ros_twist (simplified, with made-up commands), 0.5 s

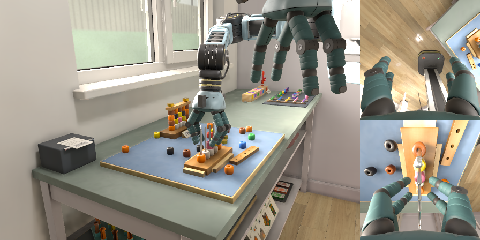R 457 -153 88, 10 10 -99, -70 71 0, 34, tips 19 -25 131, 19 25 131, -19 24 131, -19 -24 131. L 446 185 289, 0 0 -100, 0 -100 0, 112, tips 19 66 131, 19 -66 131, -19 -66 131, -19 66 131. Base. Camera 684 526 337, -21 -94 -26, -97 23 -4

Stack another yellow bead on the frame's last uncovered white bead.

right_twist: {linear: {x: 0.044, y: -0.103, z: 0.113}, angular: {x: -0.04, y: 0.04, z: 0.00}}
right_gripper: {position: 0.034}
right_thumb: {thumb_x: 0.000, thumb_y: 0.000, thumb_z: 0.000}
right_index: {index_x: 0.000, index_y: 0.000, index_z: 0.000}
right_middle: {middle_x: 0.000, middle_y: 0.000, middle_z: 0.000}
right_ring: {ring_x: 0.000, ring_y: 0.000, ring_z: 0.000}
left_twist: {linear: {x: 0.000, y: 0.000, z: 0.000}, angular: {x: 0.00, y: 0.00, z: 0.00}}
left_gripper: {position: 0.112}
left_thumb: {thumb_x: 0.000, thumb_y: 0.000, thumb_z: 0.000}
left_index: {index_x: 0.000, index_y: 0.000, index_z: 0.000}
left_middle: {middle_x: 0.000, middle_y: 0.000, middle_z: 0.000}
left_ring: {ring_x: 0.000, ring_y: 0.000, ring_z: 0.000}
cmd_vel: {linear: {x: 0.000, y: 0.000}, angular: {z: 0.000}}
